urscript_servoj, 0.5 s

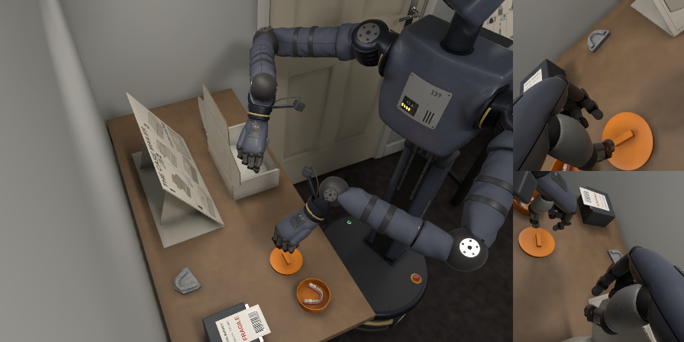R joints 57 64 -55 119 70 -66 16, 500 -221 212, 0 0 -100, 82 57 0, 5, tips 15 32 125, 16 61 126, 7 43 74, -10 40 66, -22 39 60. L joints 61 17 -79 95 32 -73 60, 553 -33 93, 0 0 -100, -95 30 0, 17, tips 15 -25 124, 15 -69 125, 6 -43 74, -10 -40 66, -22 -39 60. Torso joints 788. Base. Camera 1010 352 1068, -43 -49 -75, -76 65 1
servoj([0.9984, 1.1083, -0.9580, 2.0750, 1.2220, -1.1436, 0.2840]) # right
rq_move(243) # right
set_thumb([0.015, 0.032, 0.125]) # right
set_index([0.016, 0.061, 0.126]) # right
set_middle([0.007, 0.043, 0.074]) # right
set_ring([-0.010, 0.040, 0.066]) # right
set_little([-0.022, 0.039, 0.060]) # right
servoj([1.0710, 0.3047, -1.3799, 1.6502, 0.5527, -1.2818, 1.0428]) # left
rq_move(210) # left
set_thumb([0.015, -0.025, 0.124]) # left
set_index([0.015, -0.069, 0.125]) # left
set_middle([0.006, -0.043, 0.074]) # left
set_ring([-0.010, -0.040, 0.066]) # left
set_little([-0.022, -0.039, 0.060]) # left
set_torso([0.788])
set_base([0.000, 0.000, 0.0000])

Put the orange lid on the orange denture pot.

servoj([1.0021, 1.1029, -0.9597, 2.0714, 1.2227, -1.1492, 0.2820]) # right
set_thumb([0.015, 0.032, 0.124]) # right
set_index([0.015, 0.061, 0.125]) # right
set_little([-0.021, 0.038, 0.059]) # right
servoj([1.0475, 0.3090, -1.4123, 1.6133, 0.5196, -1.2316, 1.0704]) # left
rq_move(211) # left
set_thumb([0.015, -0.024, 0.124]) # left
set_index([0.014, -0.069, 0.125]) # left
set_ring([-0.010, -0.040, 0.067]) # left
set_little([-0.021, -0.039, 0.060]) # left
set_base([0.000, 0.000, 0.0003])
